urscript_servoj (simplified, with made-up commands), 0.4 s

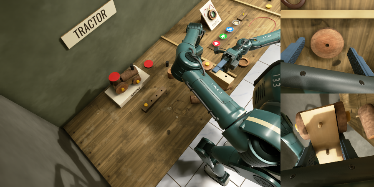R joints 27 54 -57 125 -40 28 1, 317 -11 140, 3 100 -1, -1 -1 -100, 47. L joints 94 -10 -116 58 -71 70 -37, 499 -86 30, 0 0 -100, -98 18 0, 93. Torso joints 345. Base. Camera 140 469 827, 45 -24 -86, -68 -72 -16
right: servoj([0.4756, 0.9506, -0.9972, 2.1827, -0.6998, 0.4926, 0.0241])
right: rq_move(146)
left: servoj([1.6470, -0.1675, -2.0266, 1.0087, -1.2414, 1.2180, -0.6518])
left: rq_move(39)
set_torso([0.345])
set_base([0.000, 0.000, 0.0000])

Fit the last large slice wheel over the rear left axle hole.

right: servoj([0.4745, 0.9505, -0.9958, 2.1831, -0.6980, 0.4930, 0.0231])
right: rq_move(169)
left: servoj([1.6168, -0.1779, -2.0455, 0.9944, -1.2618, 1.1964, -0.6483])
set_base([0.000, 0.000, -0.0001])
